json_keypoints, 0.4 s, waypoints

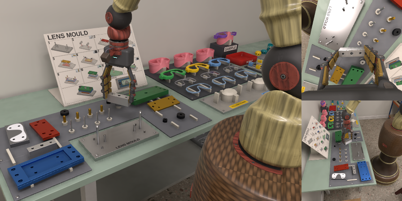R 546 -223 110, 0 0 -100, 100 -1 0, 83. Base. Camera 108 604 573, 32 -83 -46, -93 -38 4
{"arm": {"points": [545.2, -223.4, 230.0, 494.0, -222.6, 109.7, 597.4, -223.9, 110.2]}, "base": [0.0, 0.0, 0.000]}

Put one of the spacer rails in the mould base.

{"arm": {"points": [462.1, -201.6, 241.7, 422.4, -180.0, 122.0, 501.4, -220.8, 121.5]}}
